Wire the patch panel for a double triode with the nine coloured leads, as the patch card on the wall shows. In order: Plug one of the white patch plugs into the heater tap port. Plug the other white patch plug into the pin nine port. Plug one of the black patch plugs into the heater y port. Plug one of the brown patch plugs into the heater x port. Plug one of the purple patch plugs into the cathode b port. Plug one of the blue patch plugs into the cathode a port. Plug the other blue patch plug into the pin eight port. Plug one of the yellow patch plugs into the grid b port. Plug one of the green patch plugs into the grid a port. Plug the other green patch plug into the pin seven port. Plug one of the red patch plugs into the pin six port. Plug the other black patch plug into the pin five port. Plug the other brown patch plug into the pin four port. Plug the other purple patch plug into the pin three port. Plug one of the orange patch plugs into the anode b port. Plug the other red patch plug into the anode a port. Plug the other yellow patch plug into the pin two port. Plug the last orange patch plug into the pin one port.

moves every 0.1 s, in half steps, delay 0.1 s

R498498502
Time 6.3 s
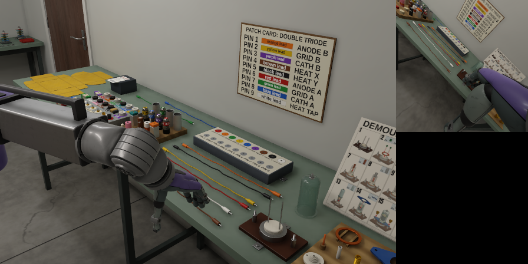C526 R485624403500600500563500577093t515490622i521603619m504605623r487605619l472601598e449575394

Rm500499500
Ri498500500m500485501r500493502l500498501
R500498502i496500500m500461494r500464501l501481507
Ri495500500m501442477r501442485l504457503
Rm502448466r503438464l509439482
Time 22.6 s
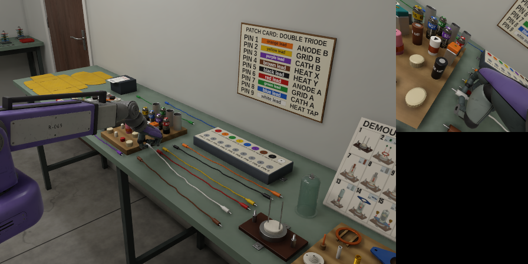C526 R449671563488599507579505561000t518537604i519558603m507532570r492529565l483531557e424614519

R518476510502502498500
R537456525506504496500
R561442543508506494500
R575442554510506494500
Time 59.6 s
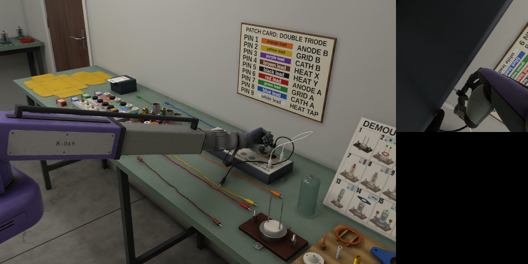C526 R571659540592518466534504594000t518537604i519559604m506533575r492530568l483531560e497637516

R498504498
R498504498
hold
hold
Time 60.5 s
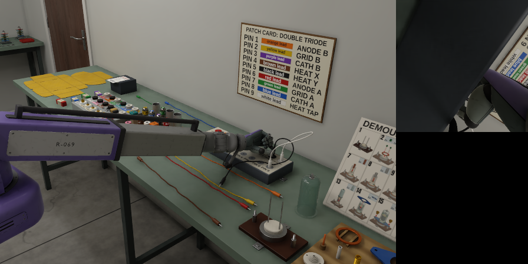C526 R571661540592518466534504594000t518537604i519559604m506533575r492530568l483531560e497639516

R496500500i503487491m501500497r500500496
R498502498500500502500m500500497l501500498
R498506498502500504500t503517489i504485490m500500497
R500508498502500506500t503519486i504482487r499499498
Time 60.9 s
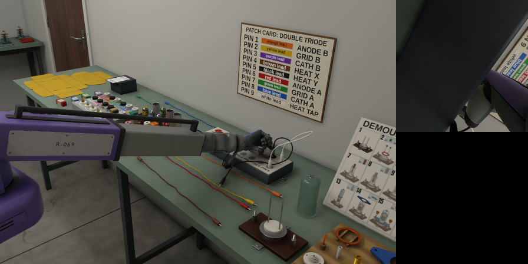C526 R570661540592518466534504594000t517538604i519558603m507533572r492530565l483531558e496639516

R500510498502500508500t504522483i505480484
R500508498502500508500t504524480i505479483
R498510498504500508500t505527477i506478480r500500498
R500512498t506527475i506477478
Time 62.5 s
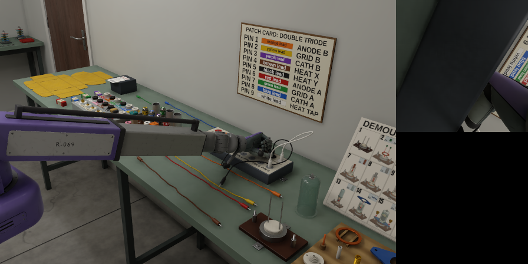C526 R570665540591526467534504594000t516537604i519559603m507533570r492529565l482530557e497639516

Rt501493500i499508502m500500504r500500503l501500504
Rt501490501i499509502m500501506r499501506l500501508
Rt501493501i499506502m499502511l500501507
Rt501498499i500501500l500502509
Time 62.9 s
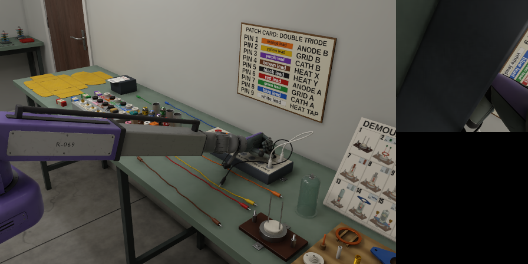C526 R571665540591526467534504594006t517529605i518567605m507533575r492529569l482530561e498639516

R496494498i500499500m499502508r500501503
R488480502m500501503r500501503l500501506
R472462507m500501503r500501503
R442448511508498504500m500501503r499501503
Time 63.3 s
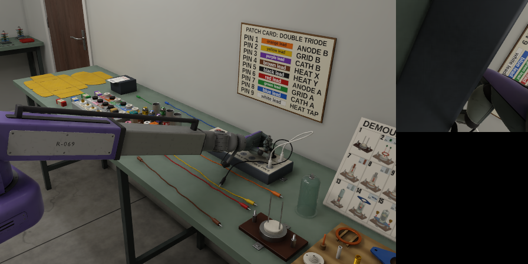C526 R569663541591526467534504594007t518529604i518567605m506535583r492531574l482531568e497638516

R414444512518498512500l501501502
R392456510525498523500m500501503r500500502
R380476507531498531500
R376488505537502539500r500500501
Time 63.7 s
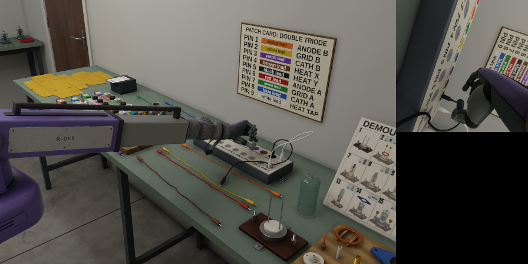C526 R551654543587540472532495594007t518529604i518567605m506536586r491532577l481532570e483627515

R376494503541506545500
R376500503543512551500
R376502503543516557500
R378504501541520559500
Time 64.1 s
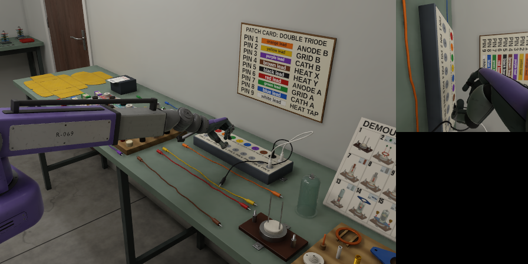C526 R525654544569571484541480589007t518529604i518567605m506536587r491532578l482532570e466617510

R378506501539522561500
R380508501535526561500
R380508503529526559500
R380510503523526557500
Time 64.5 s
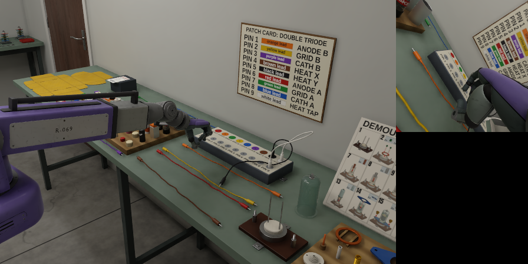C526 R499657545533594497563480575007t518529604i518567605m506536587r491532578l482532570e453610506

R378512501517526552500
R378512503511522546500
R382512503507516540500
R402510502503508528500
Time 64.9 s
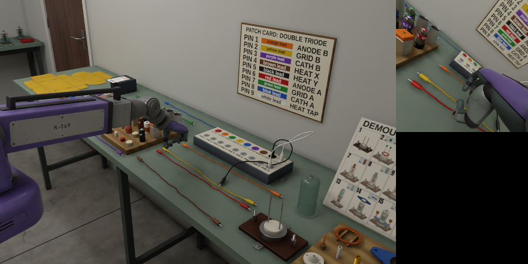C526 R473659546500600505578497562007t518529604i518567605m506536587r491532578l482532570e440606504

R426508500502504518500
R458504501500502510500
hold
hold
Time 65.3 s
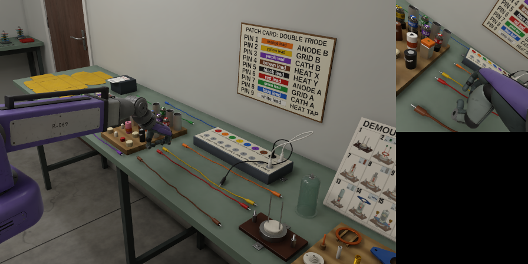C526 R460661547489599506580505560007t518529604i518567605m506536587r491532578l482532570e431605504

hold
hold
hold
R502500498
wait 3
R484506502
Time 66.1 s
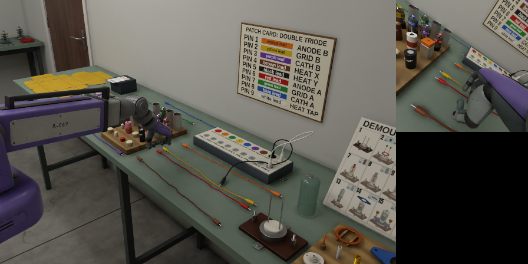C526 R460661547489599506580505560007t518529604i518567605m506536587r491532578l482532570e431606504

R464514505500498500500
R444522513502498500500
R432530516
R432542514
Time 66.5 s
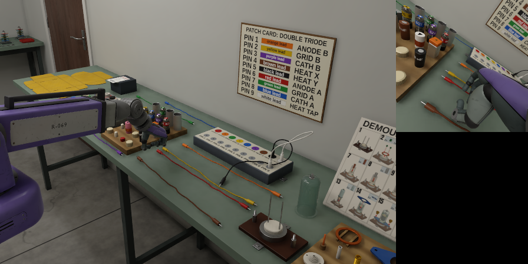C526 R454664548489599506579505561007t518529604i518567605m506536587r491532578l482532570e426608505

R440552511500502500500
R464550503
R486542500
R498532498500500502500
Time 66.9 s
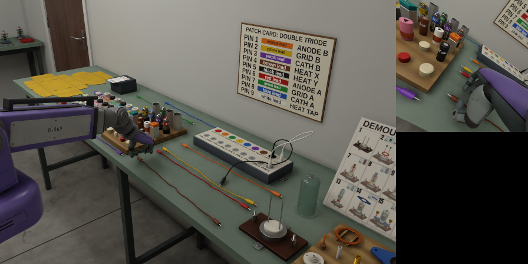C526 R442673551489599507580504560007t518529604i518567605m506536587r491532578l482532570e416615506

R500522498
hold
R500502498
hold
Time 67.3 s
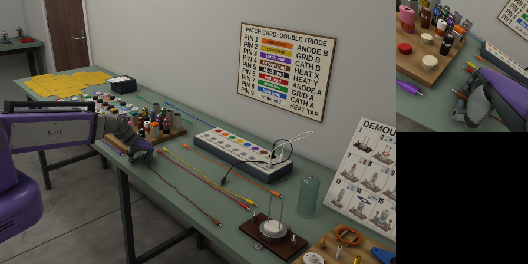C526 R442678551489599507580505560007t518529604i518566605m506536587r491532578l482532570e416620507

hold
R502504498t500501500i500499500
R502508498t500503499i500497499m500499498r500499498l501500499
R500508498t500505498i500495498m500498496r500499496l502499496
Rt500505498i500495499m500498496
Rt500504499m500498496r500499496l502499496
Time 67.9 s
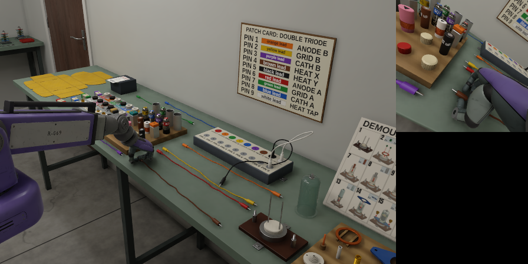C526 R442679551489599507580505560003t518531603i518563603m506535585r492531576l482532569e417620507

Rt500504500i500497501m500498496r500499496l502499496
Rt500503500i500498500m500498496r500499496l501499496
Rt500504500i500497500m500499496r500499496l501499496
Rt500504499i500497499m500499496r500499496l501500496
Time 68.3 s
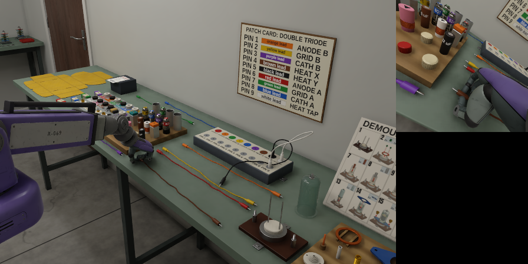C526 R442679551489599507580505560000t518536602i519559602m507533580r492530572l483530564e416620507

Rt500505499i500496499m500499496r500499496
R500500498i501496499m500499496r500499496l501500498
R502498498m500499496r500499496l500501498
R502496498m500500497r500500496
